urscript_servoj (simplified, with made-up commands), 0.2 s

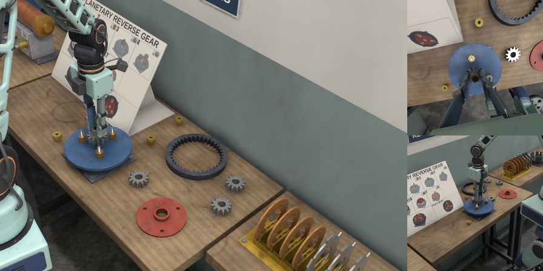R joints -39 20 -3 120 1 40 23, 357 241 113, 0 -1 -100, 22 -98 1, 27. Torso joints 399. Base. Camera -28 -714 934, 48 61 -64, 82 -57 7
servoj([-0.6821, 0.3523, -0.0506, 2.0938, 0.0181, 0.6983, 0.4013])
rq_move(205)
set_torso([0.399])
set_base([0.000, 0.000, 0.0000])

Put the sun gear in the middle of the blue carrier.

servoj([-0.6814, 0.3603, -0.0499, 2.0969, 0.0186, 0.6860, 0.4011])
rq_move(224)
